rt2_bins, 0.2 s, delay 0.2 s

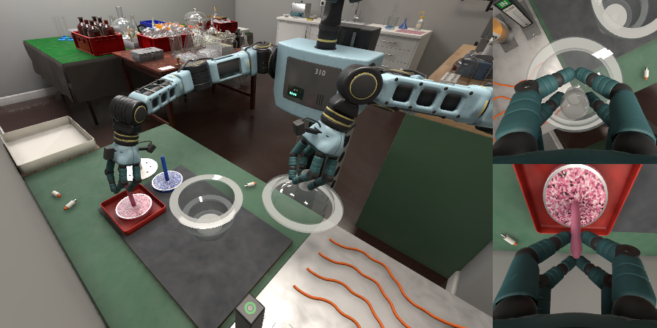R 708 -213 120, 37 3 -93, -9 100 0, 9, tips 19 -11 131, 19 14 131, -19 7 130, -19 -5 131. L 457 204 250, 34 -16 -93, -44 -90 0, 0, tips 19 7 129, 19 -7 129, -19 -21 131, -19 21 131. Base. Camera 855 392 602, -60 -53 -60, -68 73 3

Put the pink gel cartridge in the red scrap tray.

0 128 128 128 128 128 128 184 128 122 128 128 134 128 128 135 128 128 118 128 128 128 128 128 128 128 255 128 124 126 128 134 126 128 135 126 128 121 126 128 128 128
